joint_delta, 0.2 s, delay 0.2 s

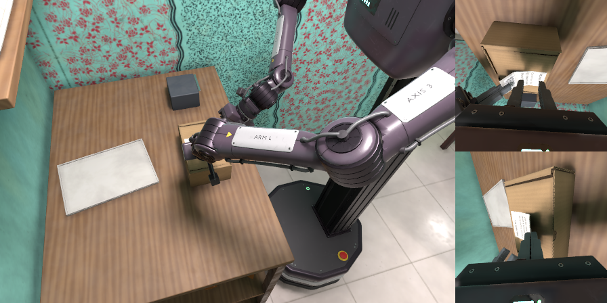R joints 11 39 -74 98 36 -48 -40, 445 -133 909, 71 -1 -71, -71 2 -71, 0. L joints 60 12 -96 57 -40 10 39, 509 -77 931, -2 -59 -81, 100 -3 0, 27. Torso joints 946. Base. Camera 617 499 1684, -20 -58 -79, -96 28 3

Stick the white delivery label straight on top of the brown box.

R498495498489501506502500 L473382486360519516488509 B500500500
